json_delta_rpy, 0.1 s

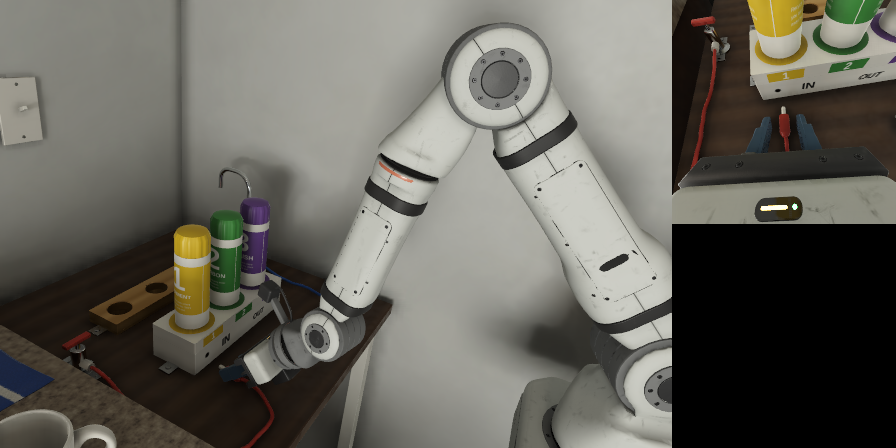R 600 103 29, 72 -5 -69, -8 -100 -1, 36. Base. Camera 254 598 562, 35 -85 -40, -89 -43 13

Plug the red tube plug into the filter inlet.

{"arm": {"position": {"x": 0.4, "y": -0.1, "z": -4.6}}}
